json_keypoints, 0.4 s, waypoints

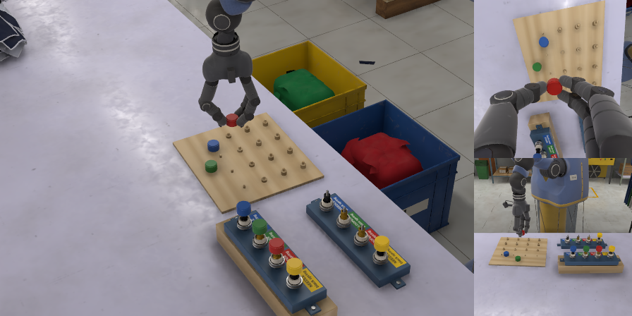R 493 -782 1062, 0 1 -100, -57 82 1, 19, tips 0 -22 176, 15 20 178, -15 19 178. Base. Camera 1848 -162 2124, -71 -32 -62, -38 92 -4
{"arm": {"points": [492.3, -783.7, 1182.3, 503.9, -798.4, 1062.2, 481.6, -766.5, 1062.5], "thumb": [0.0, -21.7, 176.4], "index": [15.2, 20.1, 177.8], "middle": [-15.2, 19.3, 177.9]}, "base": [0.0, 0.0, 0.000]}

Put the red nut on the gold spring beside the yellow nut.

{"arm": {"points": [585.4, -719.0, 1211.0, 597.3, -718.8, 1091.0, 573.5, -715.0, 1091.1], "thumb": [0.0, -10.0, 172.3], "index": [15.2, 11.1, 174.8], "middle": [-15.2, 10.5, 175.1]}}
